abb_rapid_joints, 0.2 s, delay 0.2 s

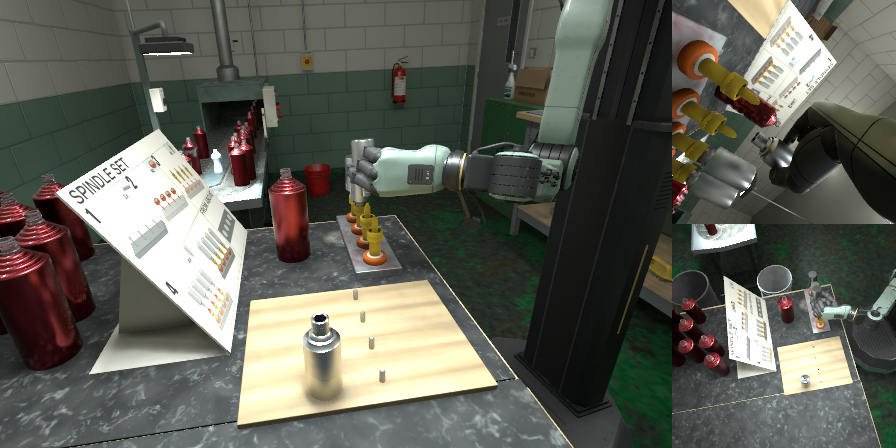R joints -35 8 100 -87 -78 -16, 595 46 194, 19 -98 0, 98 19 3, 21, tips 19 28 148, 20 84 150, 8 54 76, -13 51 67. Torso joints 736. Base. Camera 849 704 391, -25 -88 -41, -96 29 -4
MoveAbsJ [-35.3,7.8,99.7,-87.4,-77.6,-16.4], vmax, fine, tool0;
g_MoveTo 21.4;
Set_thumb [19.5,28.2,148.4];
Set_index [20.2,83.6,149.6];
Set_middle [8.1,53.8,76.3];
Set_ring [-13.3,51.3,67.5];
Set_torso [735.5];
Set_base [0.0,0.0,0.0];

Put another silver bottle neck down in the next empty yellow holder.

MoveAbsJ [-35.4,9.6,90.1,-94.8,-82.2,-13.6], vmax, fine, tool0;
g_MoveTo 6.3;
Set_thumb [22.1,55.2,141.0];
Set_index [24.1,58.0,142.5];
Set_middle [8.1,53.8,76.2];
Set_ring [-13.3,50.9,67.7];
Set_base [-0.2,0.0,0.0];
